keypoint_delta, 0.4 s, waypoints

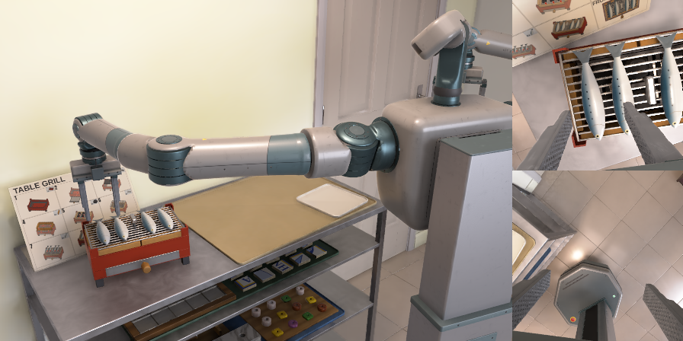R 661 504 1598, 0 100 0, 93 0 -36, 128. L -450 676 1258, 0 100 1, 92 0 40, 71. Base. Camera 873, 0 40 92, 100 1 0

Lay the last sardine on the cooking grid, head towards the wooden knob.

R500500500501500500501500500 L534425509515501507485501494 B500500500
